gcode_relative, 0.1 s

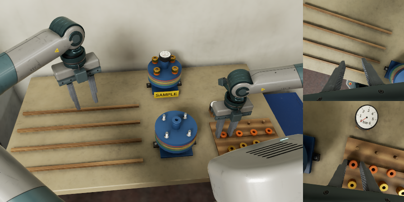R 508 -189 879, 0 0 -100, 1 -100 0, 38. L 586 296 1062, 0 0 -100, 36 -93 0, 50. Camera -33 176 1688, 68 -11 -73, -17 -99 -1

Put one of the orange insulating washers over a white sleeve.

T1 G91 G1 X0.0 Y0.1 Z0.4 A0.0 B0.0 C0.0 S19.5
T2 G91 G1 X0.0 Y0.0 Z0.0 A0.0 B0.0 C0.0 S50.2
